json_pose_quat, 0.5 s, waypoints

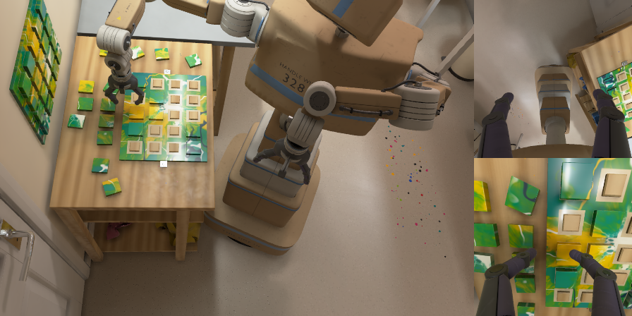R 217 -570 57, 0 0 -100, -42 91 0, 53, tips 0 -35 146, 0 35 147. L 346 -2 295, 0 0 -100, 0 -100 0, 126, tips 0 75 146, 0 -74 147. Base. Camera 892 -63 1328, -45 -6 -89, -38 92 14
{"right": {"position": [0.217, -0.570, 0.057], "rotation": [0.002, -0.214, 0.977, -0.001], "gripper": 0.053, "thumb": [0.000, -0.035, 0.146], "index": [0.000, 0.035, 0.147]}, "left": {"position": [0.346, -0.002, 0.295], "rotation": [0.001, -1.000, 0.000, 0.001], "gripper": 0.126, "thumb": [0.000, 0.075, 0.146], "index": [0.000, -0.074, 0.147]}, "base": [0.000, 0.000, 0.000]}

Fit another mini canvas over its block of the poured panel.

{"right": {"position": [0.205, -0.695, 0.057], "rotation": [-0.001, -0.205, 0.979, -0.001]}, "left": {"position": [0.346, -0.003, 0.295], "rotation": [0.001, -1.000, 0.000, 0.002]}}
